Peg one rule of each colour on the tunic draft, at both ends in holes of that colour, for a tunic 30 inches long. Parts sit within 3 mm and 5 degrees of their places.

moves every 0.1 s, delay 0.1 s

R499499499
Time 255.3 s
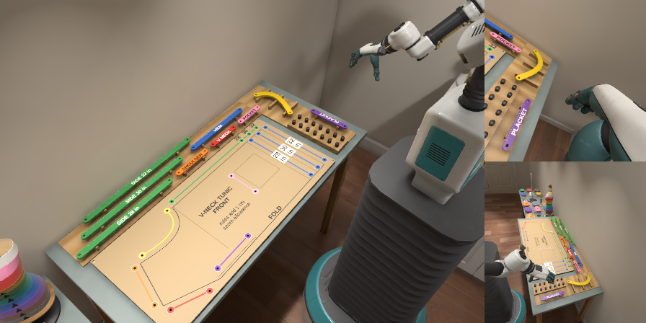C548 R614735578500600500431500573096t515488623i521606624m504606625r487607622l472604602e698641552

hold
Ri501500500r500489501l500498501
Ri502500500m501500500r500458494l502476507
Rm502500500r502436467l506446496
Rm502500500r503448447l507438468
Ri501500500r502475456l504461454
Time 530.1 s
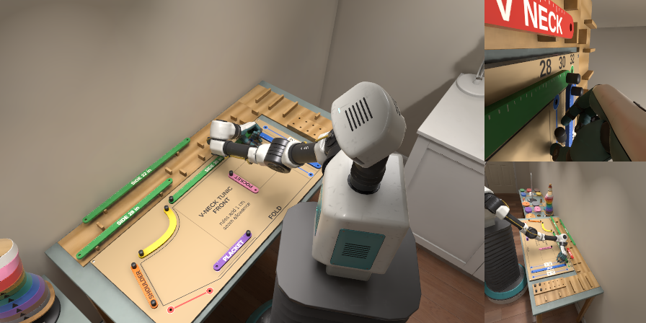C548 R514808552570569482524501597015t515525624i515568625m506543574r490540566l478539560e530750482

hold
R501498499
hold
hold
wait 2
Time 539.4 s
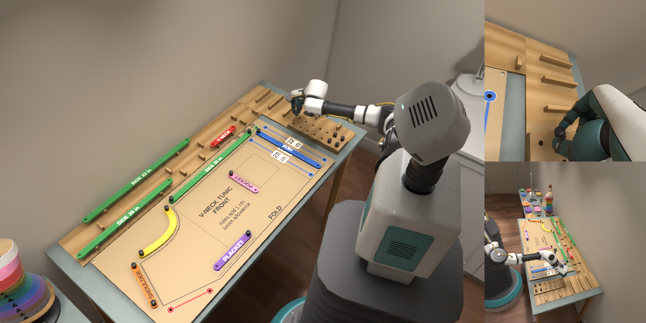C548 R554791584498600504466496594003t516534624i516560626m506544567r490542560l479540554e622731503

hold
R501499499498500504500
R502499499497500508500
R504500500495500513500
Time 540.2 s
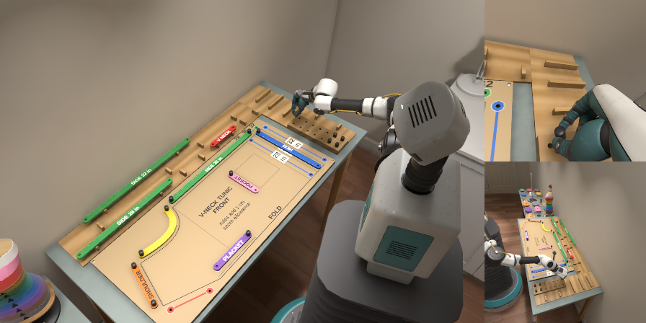C548 R554792584473596493467498594003t516534624i516560626m506544567r490542560l479540554e627723506

R504501499493500517500
R503501499493500516500
R503501498494500515500
R502500498494500514500
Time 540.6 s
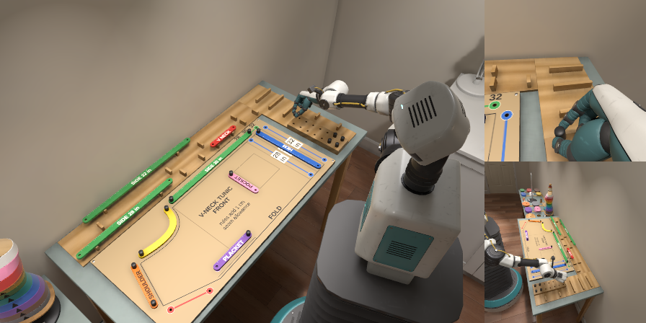C548 R555793584452586483467500594003t516534624i516560626m506544567r490542560l479540554e628719507

R502501498494500513500
R501501498494500514500
R500506497496500511500
R499510497498499506500
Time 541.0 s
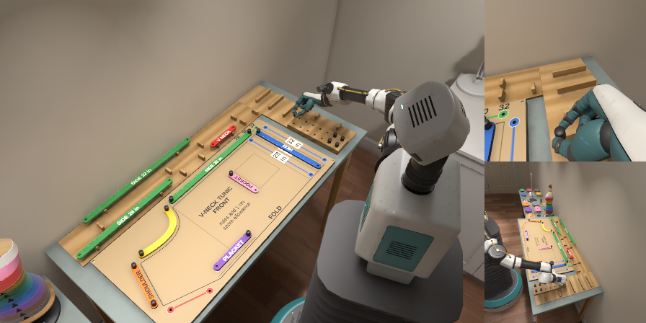C548 R555794584437574478467501594003t516534624i516560626m506544567r490542560l479540554e626720508

R499509497499499502500
hold
hold
hold
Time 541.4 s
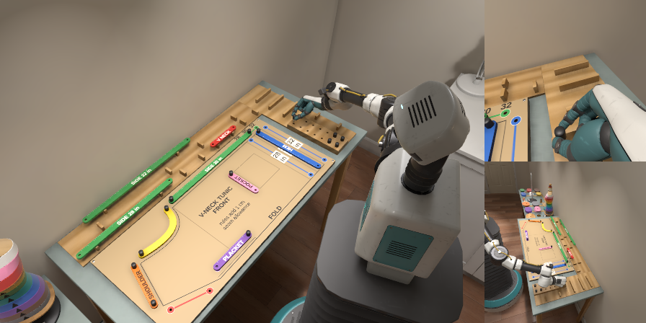C548 R555797584435572476466501594003t516534624i516560626m506544567r490542560l479540554e622726506

hold
hold
R500497497
R499496496
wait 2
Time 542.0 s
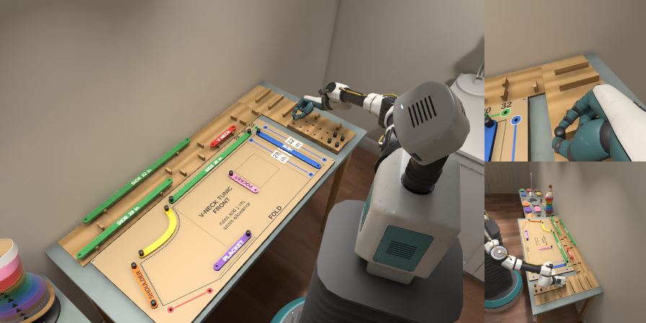C548 R555797584435572476466501594003t516534624i516560626m506544567r490542560l479540554e623725506

R500498498
hold
R500499499
R500500500
R500502500
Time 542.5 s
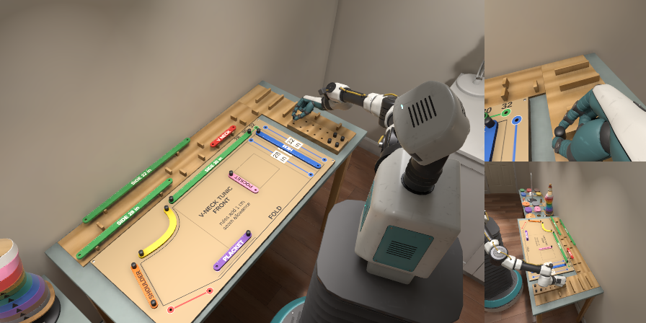C548 R555797584435572476466501594003t516534624i516560626m506544567r490542560l479540554e622725506

R500503499
R500503499
R499504498
R499503498
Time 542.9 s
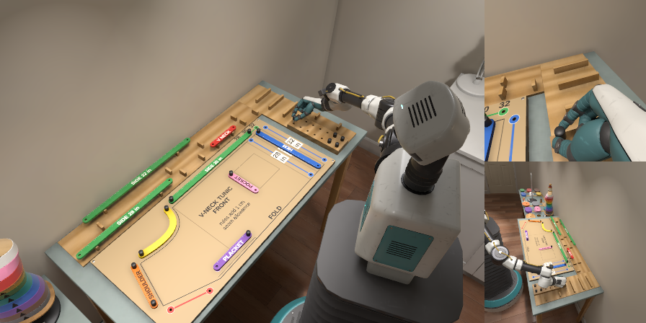C548 R555799584435572476466501594003t516534624i516560626m506544567r490542560l479540554e620728506

R500503497
R500502497
R500502497
R500502497
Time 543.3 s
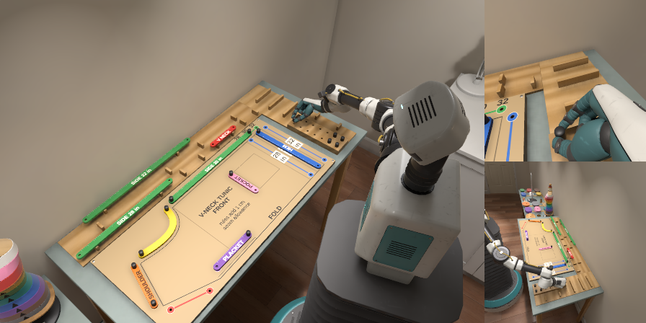C548 R555802584435572476466501594003t516534624i516560626m506544567r490542560l479540554e618729505

R500502497
R500502497
R500502497
R500501497
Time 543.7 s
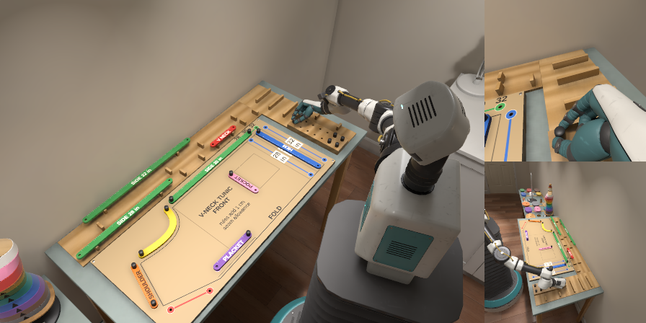C548 R555803584435572476466501594003t516534624i516560626m506544567r490542560l479540554e616731505

hold
hold
hold
Rt500504499i500497499
Rt500501500i500499500
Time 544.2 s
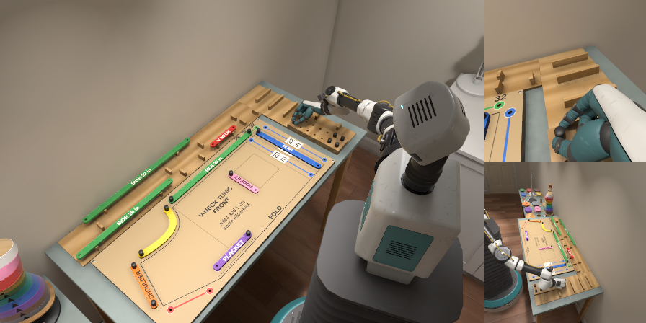C548 R555804584435572476466501594003t516534624i516560626m506544567r490542560l479540554e615731505

Rt500498500i500502500
Rt500496500i500504500
Rt500492499i499508499m500500501r500500501l500500501
Rt500494500i499506500m500500502r500499503l500500502
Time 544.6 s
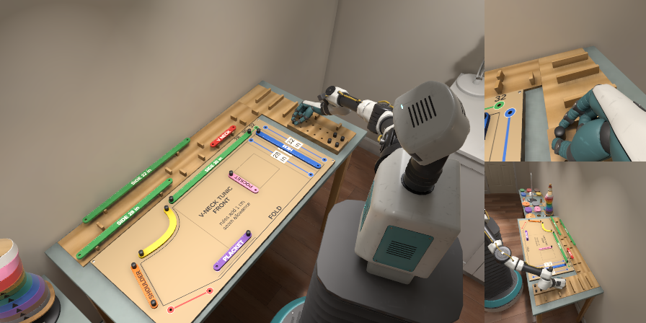C548 R555804584435572476466501594006t515532625i516562626m506544567r490542560l479540554e615731505

Ri500503500m500501503r500498503l500500503
Rm500501503r500498503l500500502
R500493498m500500502r500500502l500500502
R500483498m500500502r500500502
